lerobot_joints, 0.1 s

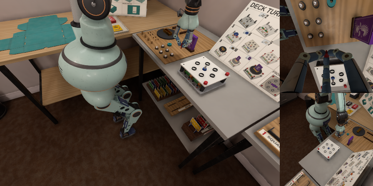R joints 22 17 125 8 31 9, 345 -141 902, 1 1 -100, 79 -61 0, 9, tips 0 -12 146, 11 7 146, -12 7 146. Torso joints 263. Base. Camera -155 -623 1278, 30 57 -77, 89 -45 2
{"j1.pos": 21.7, "j2.pos": 16.6, "j3.pos": 124.9, "j4.pos": 7.8, "j5.pos": 30.5, "j6.pos": 9.3, "grip.pos": 6, "thumb_x.pos": 0.0, "thumb_y.pos": -11.6, "thumb_z.pos": 145.8, "index_x.pos": 10.8, "index_y.pos": 6.5, "index_z.pos": 146.2, "middle_x.pos": -11.7, "middle_y.pos": 6.8, "middle_z.pos": 145.8, "t1.pos": 262.8, "forward.pos": 0.0, "left.pos": 0.0, "turn_left.pos": 0.0}

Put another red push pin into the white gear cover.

{"j1.pos": 29.3, "j2.pos": 17.4, "j3.pos": 125.2, "j4.pos": 8.6, "j5.pos": 29.8, "j6.pos": 0.3, "grip.pos": 4, "thumb_x.pos": 0.0, "thumb_y.pos": 5.7, "thumb_z.pos": 135.6, "index_x.pos": -11.5, "index_y.pos": -7.3, "index_z.pos": 129.9, "middle_x.pos": 9.7, "middle_y.pos": -6.1, "middle_z.pos": 130.5, "t1.pos": 262.8, "forward.pos": -0.2, "left.pos": 0.0, "turn_left.pos": 0.0}
